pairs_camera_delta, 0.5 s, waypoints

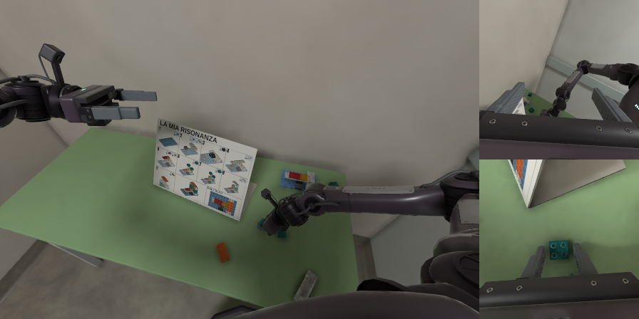R 95 235 757, -30 42 86, 67 -55 50, 46. L -200 -115 417, 100 0 10, 9 51 -85, 110. Base. Head -16 48. Camera 752, 0 -67 -75

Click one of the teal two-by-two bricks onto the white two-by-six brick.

R: position x=-3 y=+4 z=+8 grip=-45 | L: position x=+0 y=+0 z=-1 rotation rx=+0.1 ry=+0.0 rz=+0.0 | base forward=+0 left=+0 turn_left=+0.0
